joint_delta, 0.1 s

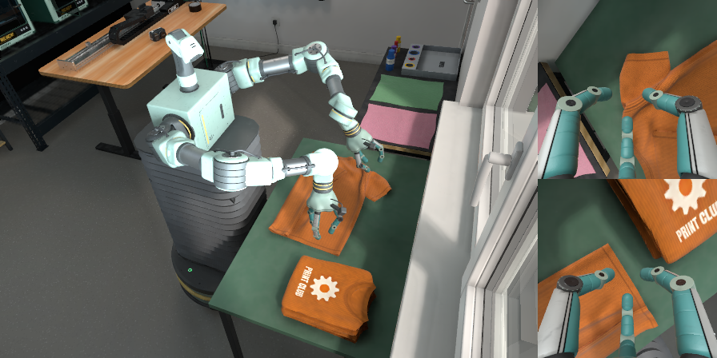R joints 107 25 -118 82 -116 99 -4, 588 -222 95, 8 -27 -96, -89 -45 6, 42, tips 0 -29 147, 25 14 147, -25 14 147. L joints 106 22 -116 87 -123 75 -50, 655 141 100, 45 9 -89, -11 -98 -15, 50, tips 0 33 146, 29 -16 147, -28 -17 147. Torso joints 249. Base. Camera 842 -1000 1094, -35 64 -68, 91 40 -9

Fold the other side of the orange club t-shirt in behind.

R474473493427513500460499t500501500i499500500m500500499 L465471507409540453374499t500500500i500500500m500500500 B500500500
